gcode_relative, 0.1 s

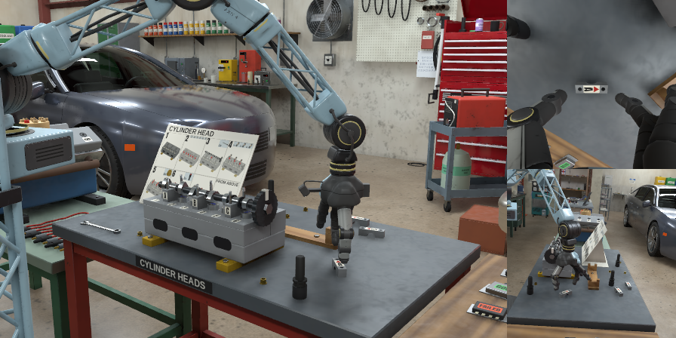R 408 -703 69, 0 0 -100, 91 42 0, 88, tips 0 -57 176, 30 125 157, 0 54 178, -30 125 157. Camera -809 -1011 524, 89 39 -21, 40 -92 0

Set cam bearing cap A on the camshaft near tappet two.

G91 G1 X0.0 Y0.1 Z-11.0 A0.0 B0.0 C1.0 S88.1
